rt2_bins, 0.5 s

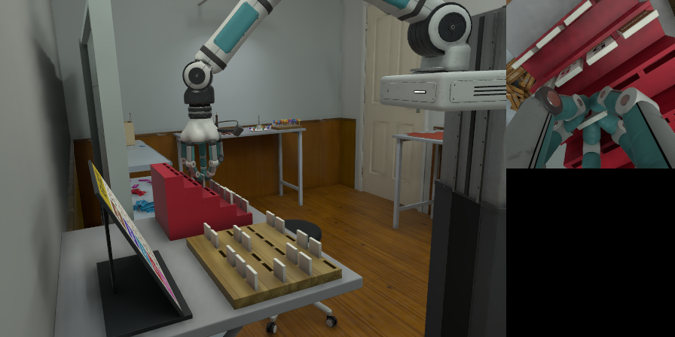R 674 6 100, 1 1 -100, 93 36 2, 12, tips 0 -13 145, 12 -6 146, 7 13 146, -8 13 146, -12 -6 146. Camera 596 968 324, -5 -98 -22, -100 6 -3

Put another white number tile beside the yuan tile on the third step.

0 127 128 131 128 128 128 206 128 120 129 137 125 130 134 136 130 122 136 130 119 125 130
